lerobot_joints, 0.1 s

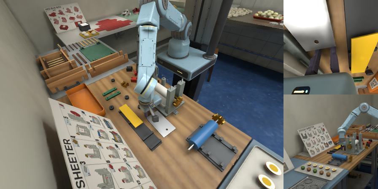R joints -15 56 18 88 -36 47 125, 580 255 12, 0 0 -100, 100 -6 0, 26. Torso joints 540. Base. Camera 816 564 539, -41 -59 -70, -78 62 -6
{"j1.pos": -15.1, "j2.pos": 55.7, "j3.pos": 18.0, "j4.pos": 88.1, "j5.pos": -35.7, "j6.pos": 46.6, "j7.pos": 125.3, "grip.pos": 36, "t1.pos": 540.4, "forward.pos": 0.0, "left.pos": 0.0, "turn_left.pos": 0.0}

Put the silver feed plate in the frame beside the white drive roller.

{"j1.pos": -17.4, "j2.pos": 57.3, "j3.pos": 17.8, "j4.pos": 84.0, "j5.pos": -35.5, "j6.pos": 49.4, "j7.pos": 124.9, "grip.pos": 36, "t1.pos": 540.4, "forward.pos": 0.0, "left.pos": 0.1, "turn_left.pos": 0.0}
